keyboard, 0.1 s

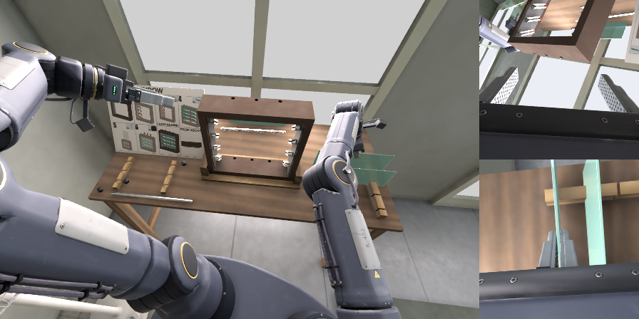R 452 630 526, 47 88 -5, -11 0 -99, 4. L -199 312 442, 74 54 41, -63 32 71, 110. Base. Camera 750, 0 78 62, 100 0 0

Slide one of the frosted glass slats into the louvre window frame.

R> r13 s2 x4
